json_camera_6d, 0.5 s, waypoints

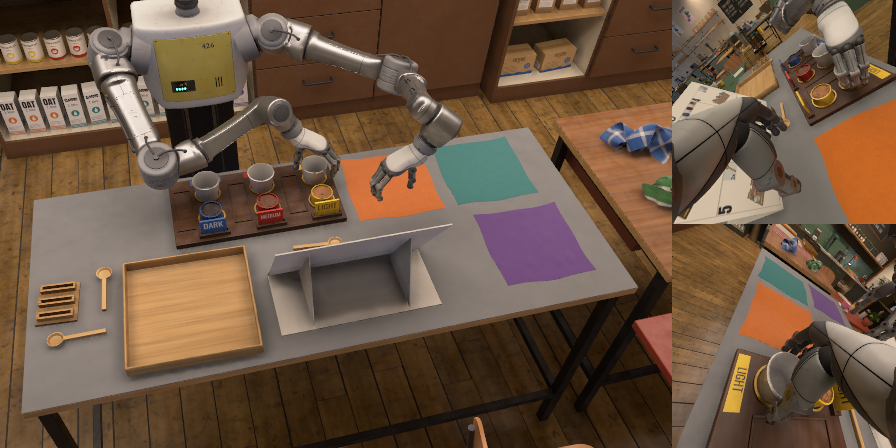R -61 -171 1971, -3 67 74, 100 9 -4, 92, tips 10 -4 134, 25 104 136, 7 104 135, -12 104 132. L 154 -100 1806, -3 67 74, 94 -23 25, 79, tips 11 -3 134, 25 -98 136, 7 -99 135, -11 -99 132. Base. Camera 2231, 3 -67 -74
{"right": {"position": [-0.061, -0.171, 1.971], "rotation": [0.092, -0.737, 0.669, 0.995, 0.088, -0.041], "gripper": 0.092, "thumb": [0.010, -0.004, 0.134], "index": [0.025, 0.104, 0.136], "middle": [0.007, 0.104, 0.135], "ring": [-0.012, 0.104, 0.132]}, "left": {"position": [0.154, -0.100, 1.806], "rotation": [-0.336, -0.707, 0.623, 0.941, -0.228, 0.250], "gripper": 0.079, "thumb": [0.011, -0.003, 0.134], "index": [0.025, -0.098, 0.136], "middle": [0.007, -0.099, 0.135], "ring": [-0.011, -0.099, 0.132]}, "base": [0.000, 0.000, 0.000]}

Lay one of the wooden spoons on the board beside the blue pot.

{"right": {"position": [-0.061, -0.178, 1.963], "rotation": [0.092, -0.737, 0.669, 0.995, 0.088, -0.041], "gripper": 0.094, "thumb": [0.010, -0.004, 0.134], "index": [0.025, 0.106, 0.136], "middle": [0.007, 0.106, 0.135], "ring": [-0.012, 0.106, 0.132]}, "left": {"position": [0.154, -0.099, 1.806], "rotation": [-0.328, -0.706, 0.627, 0.944, -0.222, 0.245], "gripper": 0.079, "thumb": [0.011, -0.003, 0.134], "index": [0.025, -0.099, 0.136], "middle": [0.007, -0.100, 0.135], "ring": [-0.011, -0.099, 0.132]}, "base": [0.000, 0.000, 0.000]}
